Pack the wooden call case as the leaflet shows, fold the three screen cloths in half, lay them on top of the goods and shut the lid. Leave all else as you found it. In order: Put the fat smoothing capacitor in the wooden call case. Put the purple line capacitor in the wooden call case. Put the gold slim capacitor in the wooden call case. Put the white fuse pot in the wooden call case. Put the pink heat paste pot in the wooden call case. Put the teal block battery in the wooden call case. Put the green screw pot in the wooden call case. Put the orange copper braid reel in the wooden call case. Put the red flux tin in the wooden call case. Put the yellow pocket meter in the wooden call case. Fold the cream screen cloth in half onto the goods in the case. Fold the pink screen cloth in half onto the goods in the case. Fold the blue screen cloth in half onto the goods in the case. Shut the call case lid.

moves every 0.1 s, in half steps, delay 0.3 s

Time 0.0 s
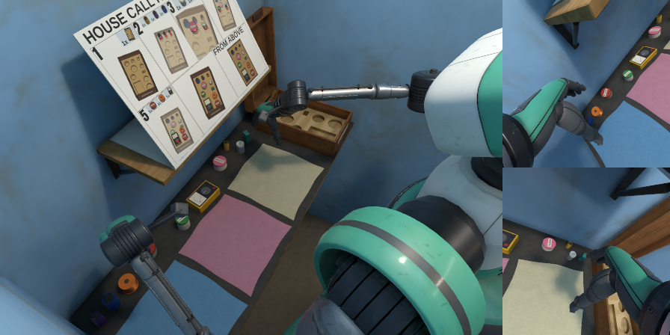C549 R506684445500600500437500578096t515488623i521606624m504606625r487607622l472604602e608631423 L434666336500600500563500422096t515512623i521394624m504394625r487393622l472396602e498664268

hold
E509501
E530502
E562505
E596507
E625509
E644511
E650511
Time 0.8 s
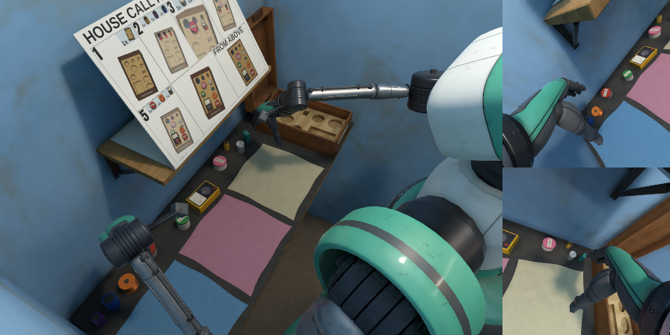C549 R506684445500600500437500578096t515488623i521606624m504606625r487607622l472604602e608631423 L434666336500600500563500422096t515512623i521394624m504394625r487393622l472396602e498664268

E644511
E625509
E596507
E560505
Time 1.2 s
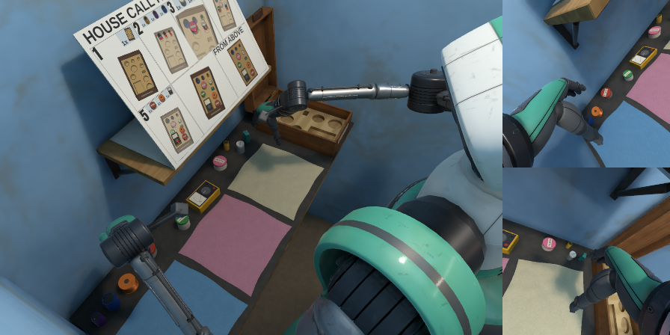C549 R506684445500600500437500578096t515488623i521606624m504606625r487607622l472604602e608631423 L434666336500600500563500422096t515512623i521394624m504394625r487393622l472396602e498664268

hold
hold
hold
hold
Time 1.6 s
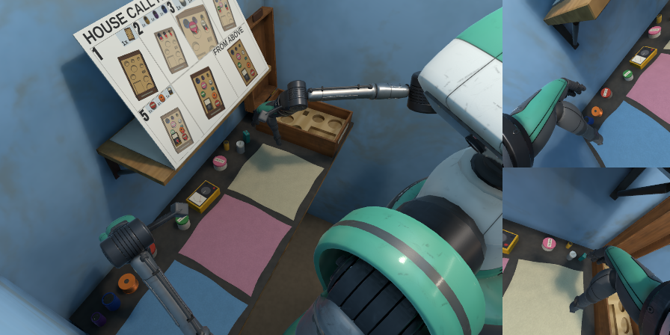C549 R506684445500600500437500578096t515488623i521606624m504606625r487607622l472604602e608631423 L434666336500600500563500422096t515512623i521394624m504394625r487393622l472396602e498664268

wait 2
E499500
E489500
E470500
E443500
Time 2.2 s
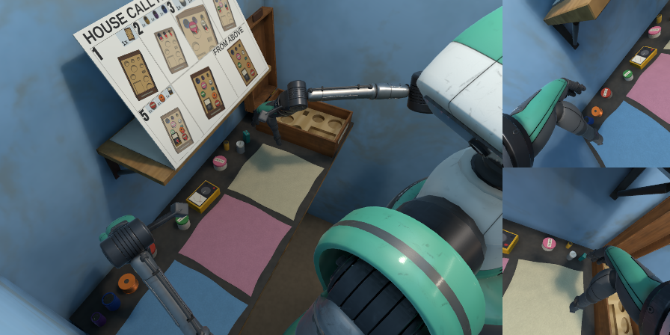C549 R506684445500600500437500578096t515488623i521606624m504606625r487607622l472604602e608631423 L434666336500600500563500422096t515512623i521394624m504394625r487393622l472396602e498664268

E414500
E386500
E362500
E343500
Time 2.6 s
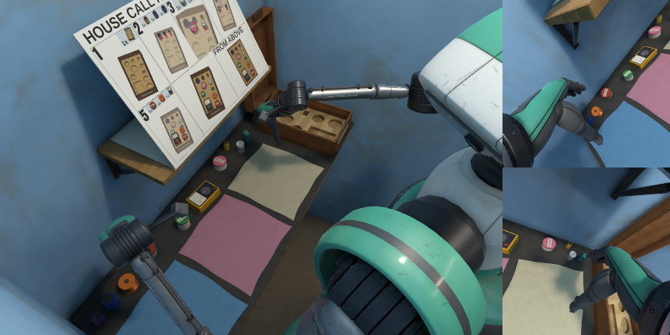C549 R506684445500600500437500578096t515488623i521606624m504606625r487607622l472604602e608631423 L434666336500600500563500422096t515512623i521394624m504394625r487393622l472396602e498664268

E330500
E324500
E323500
E330500
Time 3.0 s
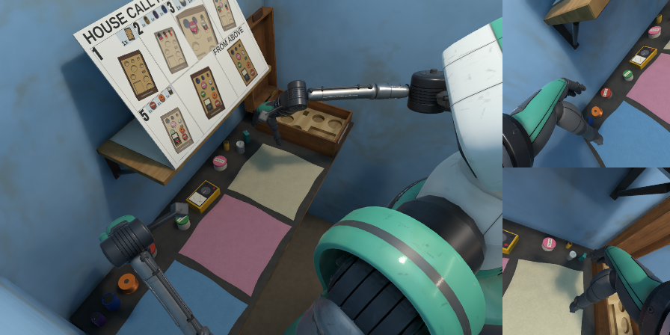C549 R506684445500600500437500578096t515488623i521606624m504606625r487607622l472604602e608631423 L434666336500600500563500422096t515512623i521394624m504394625r487393622l472396602e498664268

E342500
E361500
E384500
E412500
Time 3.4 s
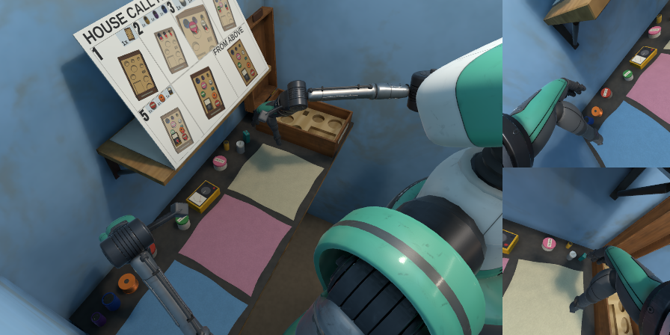C549 R506684445500600500437500578096t515488623i521606624m504606625r487607622l472604602e608631423 L434666336500600500563500422096t515512623i521394624m504394625r487393622l472396602e498664268

E443500
hold
hold
hold
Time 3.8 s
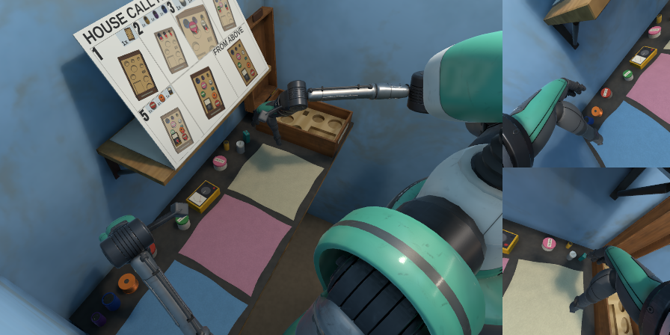C549 R506684445500600500437500578096t515488623i521606624m504606625r487607622l472604602e608631423 L434666336500600500563500422096t515512623i521394624m504394625r487393622l472396602e498664268

hold
hold
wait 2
R500500498
R499500486498496500500
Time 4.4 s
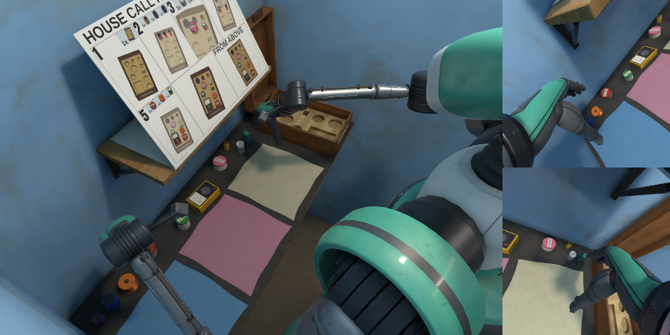C549 R506684445500600500437500578096t515488623i521606624m504606625r487607622l472604602e608631423 L434666336500600500563500422096t515512623i521394624m504394625r487393622l472396602e498664268

R495502468496492500500e501518494
R494502450494486501500e503532486
R494502434492482501500e506544481
R495496424492478503500e510550475
R503494417490476503500e513560469
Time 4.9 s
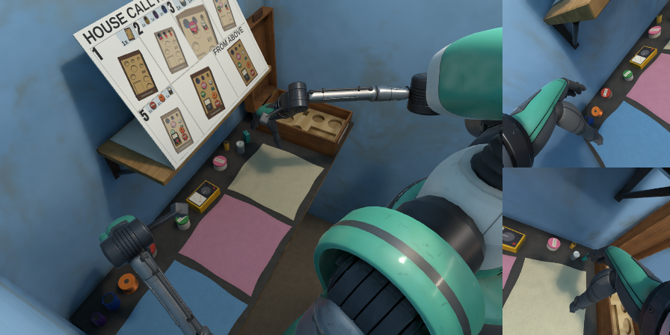C549 R506684441500600498434501576096t515488623i521606624m504606625r487607622l472604602e608632422 L434667336500600500563500422096t515512623i521394624m504394625r487393622l472396602e497664268

R509482419491474507500e519564462
R520478428491476507500e524568454
R531474441493478509500e529570445
R544472456497482508500e535568439
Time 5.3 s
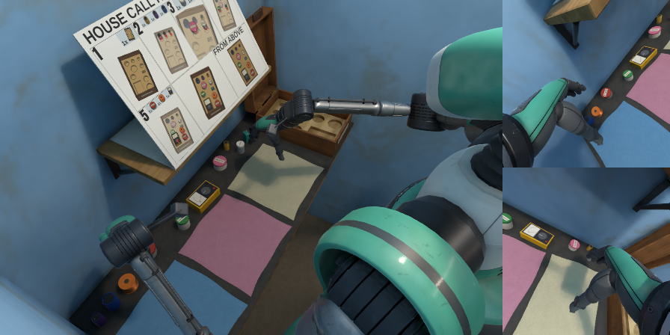C549 R505683425499600492423504564096t515488623i521606624m504606625r487607622l472604602e610642417 L434666336500600500563500422096t515512623i521394624m504394625r487393622l472396602e497664268

R560474473499486508500e540566434
R573474490501490506500e544560430
R585482503504494504500e548552428
R593488510508498501500e548544426
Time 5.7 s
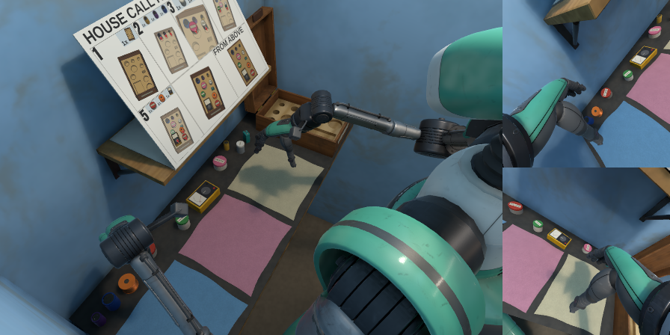C549 R513677413494599488414501551096t515488623i521606624m504606625r487607622l472604602e616656406 L434666336500600500563500422096t515512623i521394624m504394625r487393622l472396602e498664268

R600494515508500497500e548534428
R602498517507502493500e544526432
R596500516509504491500e541518438
R587502512509504489500e535512447
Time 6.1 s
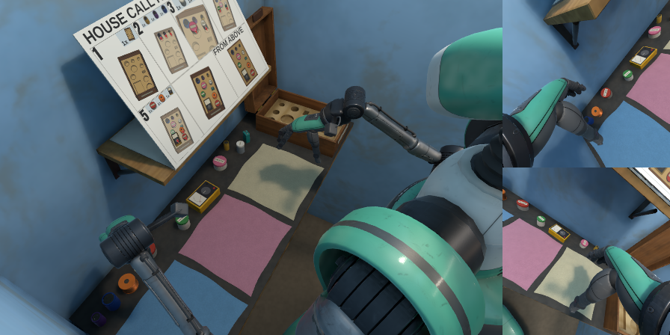C549 R531674414491599491413496549096t515488623i521606624m504606625r487607622l472604602e627668391 L434666336500600500563500422096t515512623i521394624m504394625r487393622l472396602e497664268

R573502510507504489500e528508457
R557502505505504492500e521504470
R538502503503502494500e514502481
R518500502 L500498500
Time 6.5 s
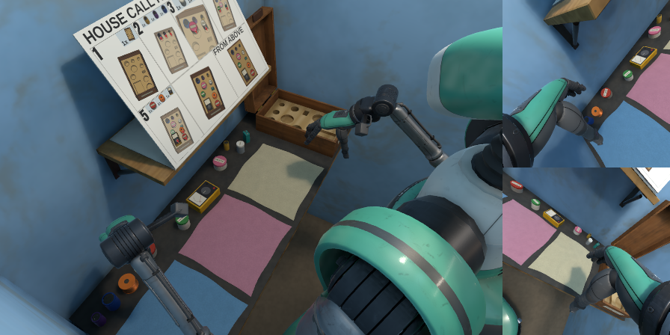C549 R550674418496600498414498551096t515488623i521606624m504606625r487607622l472604602e636672378 L434666336500600500563500422096t515512623i521394624m504394625r487393622l472396602e498664268

hold
R500500500500500498500
hold
hold
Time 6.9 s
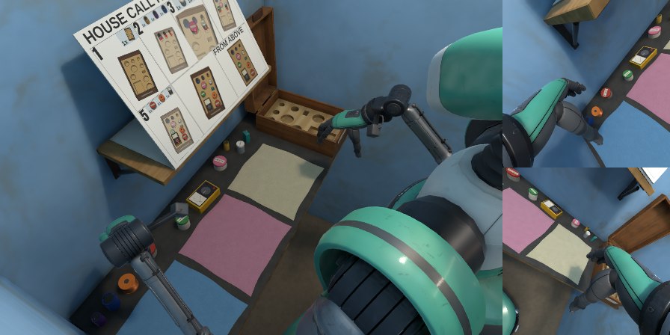C549 R558674419499600500414500552096t515488623i521606624m504606625r487607622l472604602e640673373 L434666336500600500563500422096t515512623i521394624m504394625r487393622l472396602e498664268

L500500498
L500500496 B501499499
L499500492 B502498498
L499500488 B503498498
L499500484500498500500 B504497497
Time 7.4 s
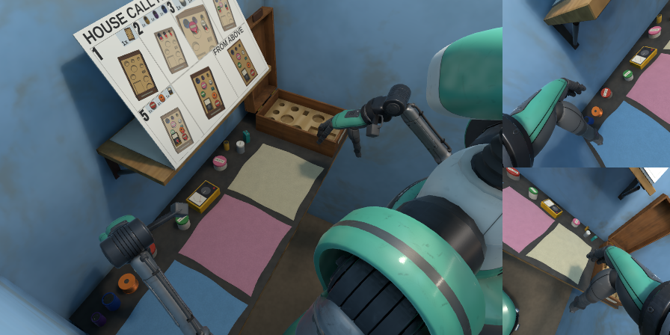C549 R557674419500600500415500552096t515488623i521606624m504606625r487607622l472604602e640673373 L434666336500600500563500422096t515512623i521394624m504394625r487393622l472396602e498664268

L498498478 B505496496
L498498474500498500500 B505495495
L499500472500498500500 B506495495
L499500468500496500500 B507494494
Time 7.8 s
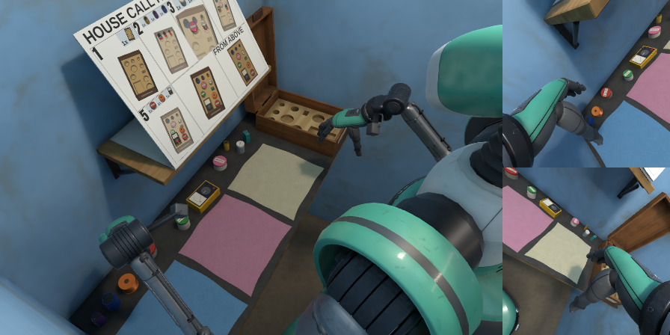C549 R558674420500600500415500552096t515488623i521606624m504606625r487607622l472604602e640673374 L434666336500600501563500422096t515512623i521394624m504394625r487393622l472396602e498664268

L498500464 B508493493
L496500462498498500500 B509492492
L497500458498496500500 B510492491
L496498454500496500500 B510491491
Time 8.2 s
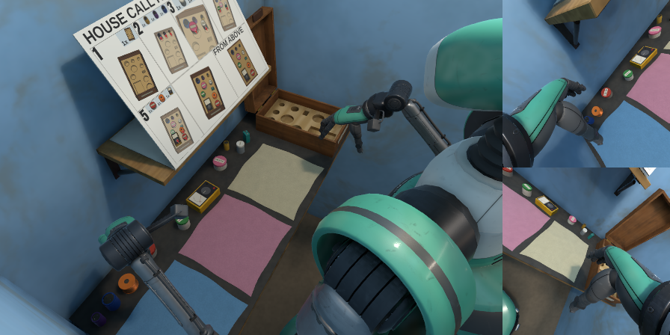C549 R560674424500600500416500554096t515488623i521606624m504606625r487607622l472604602e641673377 L434666336500600501563501423096t515512623i521394624m504394625r487393622l472396602e500665270

L496500452500496500500 B511491491
L495500448500496500500 B511490490
L496500446500496498500 B512490489
L496500446500496498500 B512489489
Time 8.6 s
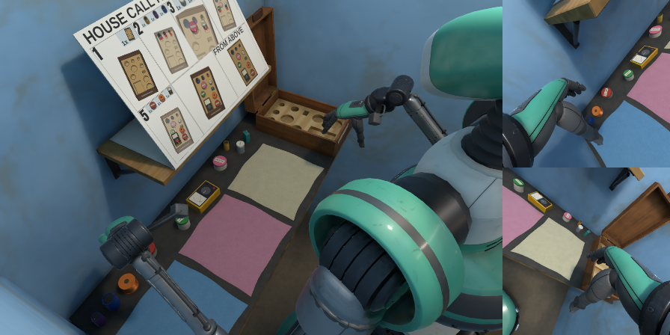C549 R562674429500600500417500556096t515488623i521606624m504606625r487607622l472604602e643673380 L434666336500600500563500423096t515512623i521394624m504394625r487393622l472396602e502665274

L495500444498496500500 B513489489
L495500444498496500500 B513489489
L496498442500494500500 B513489489
L495500440500494500500 B513488488
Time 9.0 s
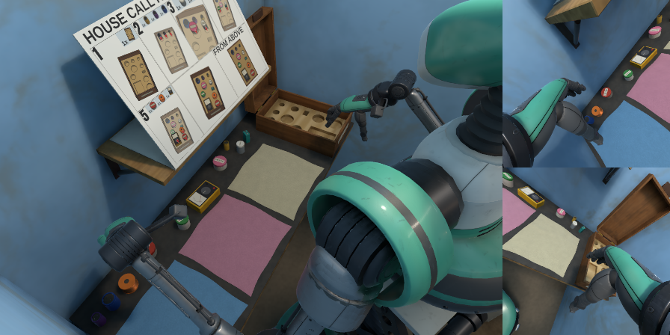C549 R566674436500600500418500558096t515488623i521606624m504606625r487607622l472604602e645673385 L433666336501600501563500422096t515512623i521394624m504394625r487393622l472396602e505665279

L497500440 B513488488
L496498440498496500500 B513488488
L496498440500494500500 B513488488
L495500440500494500500 B514488488
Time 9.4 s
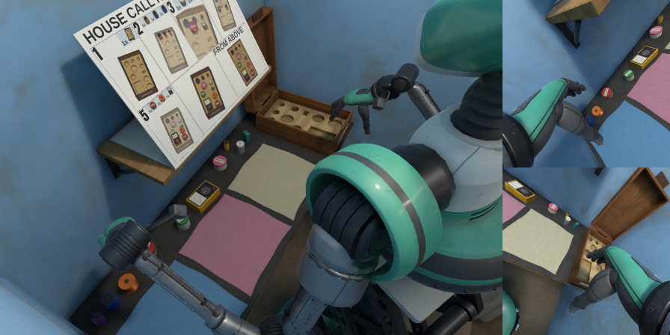C549 R571674444500600500421500561096t515488623i521606624m504606625r487607622l472604602e647673390 L433666336500600501564501423096t515512623i521394624m504394625r487393622l472396602e508666285

L495502442 B514489489
L495500444498496500500 B513489489
L495500446 B512489489
L496500445500494498500 B512490489
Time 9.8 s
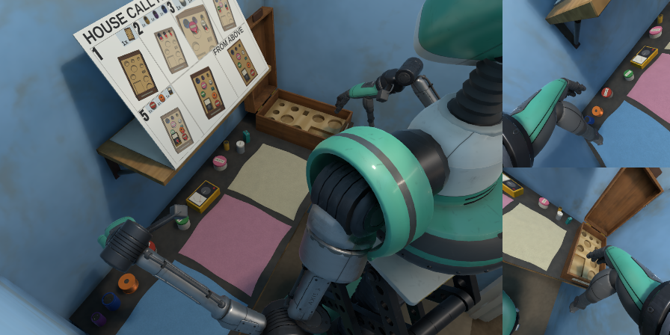C549 R576674452500600500423500564096t515488623i521606624m504606625r487607622l472604602e650673395 L433666336500600501563501423096t515512623i521394624m504394625r487393622l472396602e511665292

L498498447 B512490490
L497500449500496500500 B511490490
L495500454498496501500 B511491491
L498500455500496500500 B510492491
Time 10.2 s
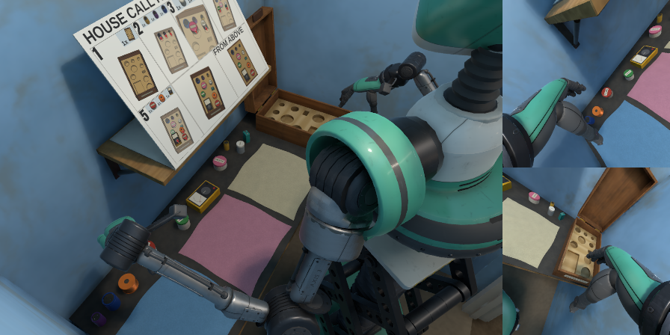C549 R580674459500600500425500566096t515488623i521606624m504606625r487607622l472604602e653673400 L433666336500600501563500423096t515512623i521394624m504394625r487393622l472396602e513665299

L496498457500496500500 B509492492
L497500461 B508492492
L498500465 B508493493
L499500469500498500500 B507494494
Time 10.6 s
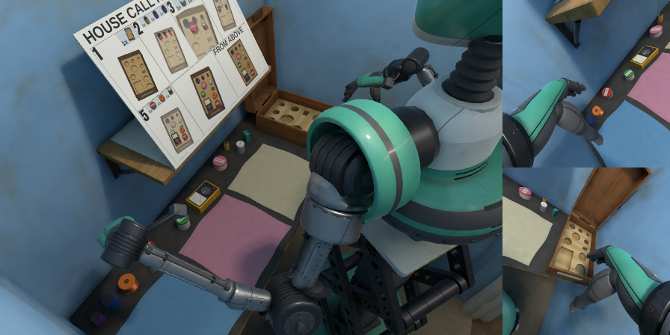C549 R584674465500600500427500568096t515488623i521606624m504606625r487607622l472604602e655673404 L433666336500600501563500423096t515512623i521394624m504394625r487393622l472396602e514664304

L498500473 B506495495
L496500476500498500500 B506495495
L497500478 B505496496
L499498484498498501500 B504497497
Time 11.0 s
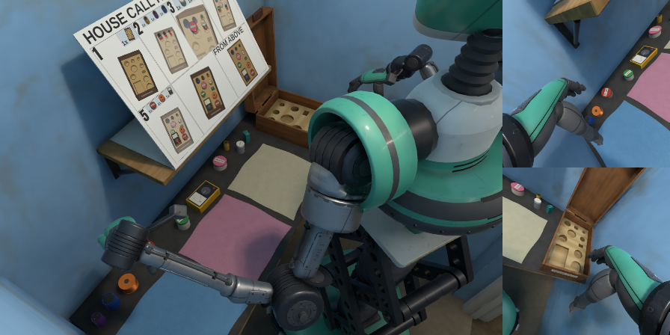C549 R588674469500600500428500570096t515488623i521606624m504606625r487607622l472604602e658673407 L433666336500600501563500422096t515512623i521394624m504394625r487393622l472396602e515663309

L499498490 B502498498
L499500492
hold
hold
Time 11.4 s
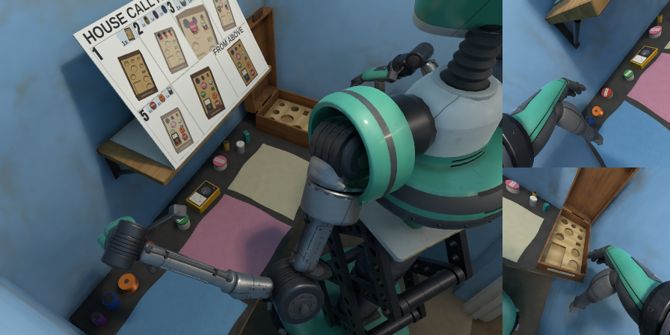C549 R590674472500600500429500570096t515488623i521606624m504606625r487607622l472604602e659673408 L433666336500600500563500422096t515512623i521394624m504394625r487393622l472396602e515663311

hold
hold
hold
R500510500e508506506 L500508500e501506497
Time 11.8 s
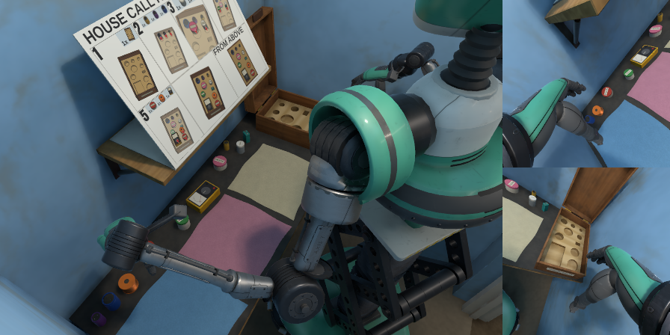C549 R590674472500600500429500571096t515488623i521606624m504606625r487607622l472604602e659673409 L433666335500600500563500422096t515512623i521394624m504394625r487393622l472396602e515663311

R500524500e518516511 L500524500e502518493
R500542500e522530514 L500540500e504534492
R500552500e523538511 L501550502e505542496
R500558500e520540508 L501556502e506544498
